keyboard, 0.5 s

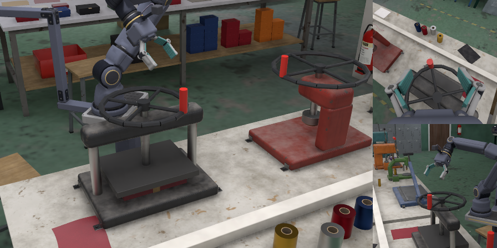R -58 466 1243, 61 71 -36, -51 0 -86, 96. Camera 934, 0 47 88, 100 -1 0

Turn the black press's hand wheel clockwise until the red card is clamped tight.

> a3 r7 w2
